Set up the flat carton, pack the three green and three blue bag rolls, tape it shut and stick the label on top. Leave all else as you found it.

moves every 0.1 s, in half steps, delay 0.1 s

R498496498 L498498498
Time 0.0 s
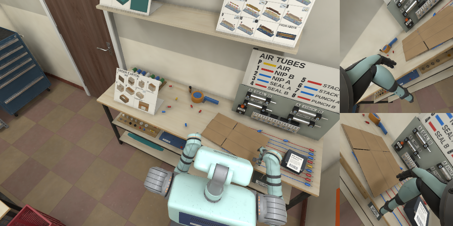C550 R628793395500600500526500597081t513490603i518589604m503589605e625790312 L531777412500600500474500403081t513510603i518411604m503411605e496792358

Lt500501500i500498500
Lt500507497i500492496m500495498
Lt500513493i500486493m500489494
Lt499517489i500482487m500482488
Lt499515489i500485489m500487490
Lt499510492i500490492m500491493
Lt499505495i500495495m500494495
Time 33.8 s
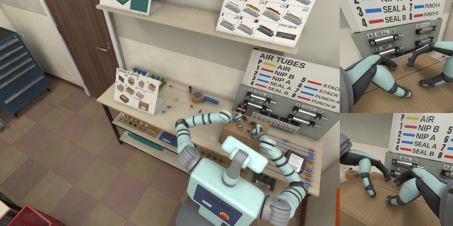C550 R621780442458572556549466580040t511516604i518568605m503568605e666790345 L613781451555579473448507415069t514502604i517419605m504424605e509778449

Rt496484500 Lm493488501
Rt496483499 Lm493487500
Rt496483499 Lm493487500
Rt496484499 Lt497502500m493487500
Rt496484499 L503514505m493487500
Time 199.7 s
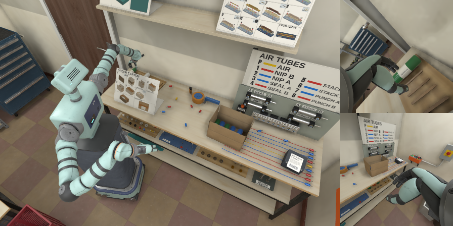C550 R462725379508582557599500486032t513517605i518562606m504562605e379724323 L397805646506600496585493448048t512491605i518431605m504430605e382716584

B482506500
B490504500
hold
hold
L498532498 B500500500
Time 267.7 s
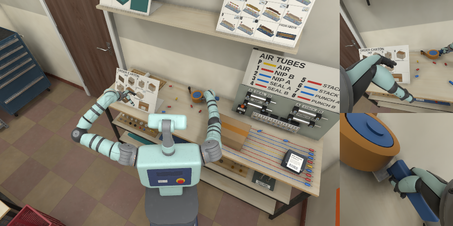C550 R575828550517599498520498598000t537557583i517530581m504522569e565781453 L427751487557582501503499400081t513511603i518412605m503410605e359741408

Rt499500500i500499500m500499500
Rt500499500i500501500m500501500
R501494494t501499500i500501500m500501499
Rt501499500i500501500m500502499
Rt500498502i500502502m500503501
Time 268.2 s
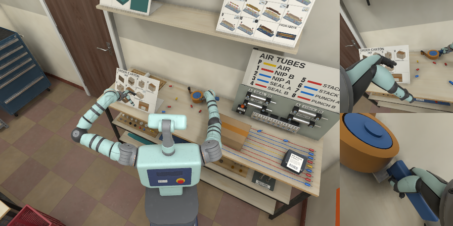C550 R575828550516599499520498598000t536555585i517533583m504523572e565781453 L427751487557582501503499400081t513511603i518412605m503410605e359741408

Rt495474516i501517516m500523520
Rt480453520i501533520m499542529
Rt483456516i500545516m499554526
Rt484473507i499532507m499539514
Rt490490501m499531503
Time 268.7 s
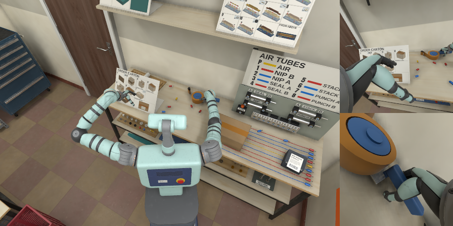C550 R575828550516599499520498598029t524519604i518563604m504559601e565781453 L427751487557582501503499400081t513511603i518412605m503410605e359741408

Ri500497501m500504502
Rt496498500i500492501m500492501
Rm500486500
Rt499499500
Ri500498500
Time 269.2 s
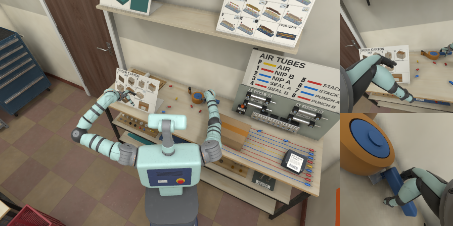C550 R575828550516599499520498598051t514509605i517572606m503573605e565781453 L427751487557582501503499400081t513511603i518412605m503410605e359741408

Rt499500500
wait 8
R501472494t500501500i500497500m500497501 L522512501502500500500t500492501i500503500m500503500
R502444492t500507500i500492500m500491501 L544526505504500501500t500486501i500509500m500509500
R502414492500498500500t500510500i500489500m500488500 L552528507504500499500t500484501i500511500m500512500
R502390490506496501500t500510500i500490500m500492500 L552528507506500499500t500487500m500512500
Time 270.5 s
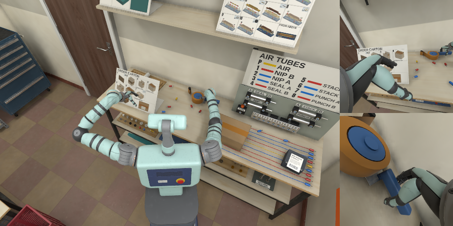C550 R575822549516599499520498598046t513510605i517568606m503568606e567781453 L432755488557582502503501400077t513504604i518416606m503413605e360743411

R507380475518490504500t500504500i500502500m500494500 L550528504t500487500i500509499m500512500
R517378457529482508500t500505500m500497500 L550528504504500501500t500488500i500512500m500512500
R521382447537478510500t500508498i500493499m500496499e569530453 L552528505506500501500t500492500i500513500m500512500
R521384445540476512500t500502500i500495500m500499500 L552528507506500499500t500495500i500505500m500510500
R525390440542474513500t500501500i500494500 L550530506504500499500i500505500m500505500
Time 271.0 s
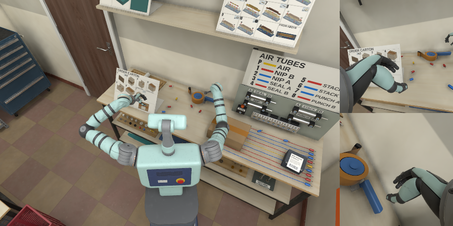C550 R578791542510597522508478597028t513520605i517564606m503558606e580786445 L446763490557582506502505400040t513486604i518434605m503432605e364750421

R526394434542472513500m500501500 L550530506504500501500t500498500m500501500
R529398428544470513500 L550528506506500501500t501485497i500511498m500504499
R532404423548470514500 L548530506506498499500t500499500i500501500m500501500
R534414413552470517500e532534435 L548530506504498499500t501488498i500508499m500506499
R538426404552474517500e515546436 L546526505504500499500t499507501i500496501m500500501
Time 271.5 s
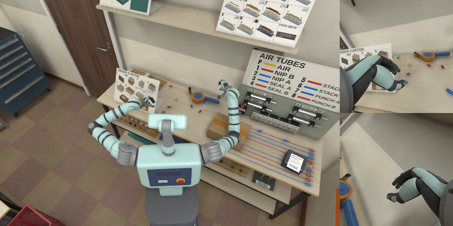C550 R584764527492582556490443582024t513521605i517558606m503558605e596792428 L459772493557582509502509400025t513478604i518442604m503438605e372758431

R542444396554482517500e495560436 L528516502
R543460390555490520500e474572436
R544480385552502517500e454580433
R542504384544514513500e438582432 Li500499500
R538534394531524510500e427578426
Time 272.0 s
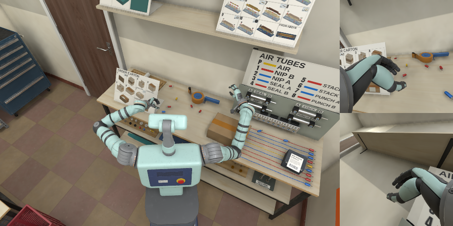C550 R595747496471538588492408537024t513521605i517558606m503558605e593809409 L467777494557581511503511401031t512483604i518439605m503439606e376762435

R534560403515530505500e420570420
R528578416500532500500e421556418
R523590427490532498500e425542417
R522598433483530494500e443526398
R520596443477526493500e469506381
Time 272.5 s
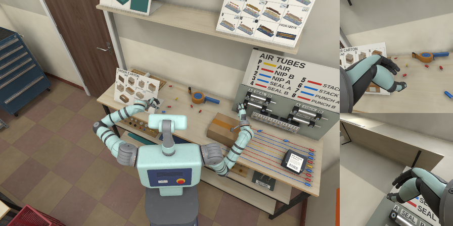C550 R604762473494526596502404526024t513521605i517558606m503558605e573827387 L467777494557581511503511401032t512483604i518439605m503439606e376762435

R512558464484516497500e488496420
R505518487
hold
hold
hold
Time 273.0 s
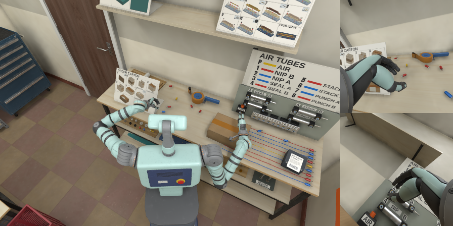C550 R608779463510537592504407537024t513521605i517558606m503558605e568827370 L466777494558581511503511401032t512483604i518439605m503439606e376762435

hold
L498496498
L496496499
hold
hold
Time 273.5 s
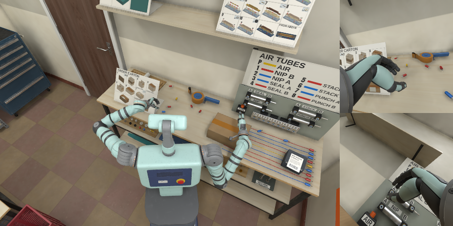C550 R608778463510538592504407537024t513521605i517558606m503558605e568827370 L466777494558581511503511401032t512483604i518439605m503439606e376762435

hold
B499498497
B497494487
B493488473
B489481459
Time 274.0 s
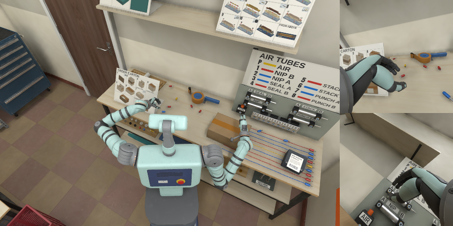C550 R612778459512538592505407537024t513521605i517558606m503558605e570827368 L471777494558581509500511401032t512483604i518439605m503439606e378762436

B485476448
B482472439
B481469432
B480468429
B480469430
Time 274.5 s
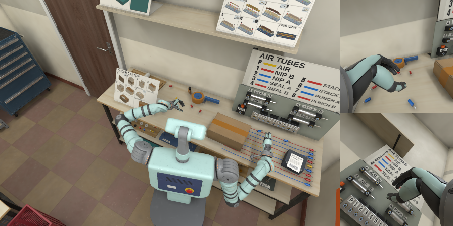C550 R646778419533538587514407535024t513521605i517558606m503558605e582827342 L516777485558581496477511403032t512483604i518439605m503439606e409762449

B481470434
B483473440
B486477448
B489481460
L493498503500500500500 B493487474
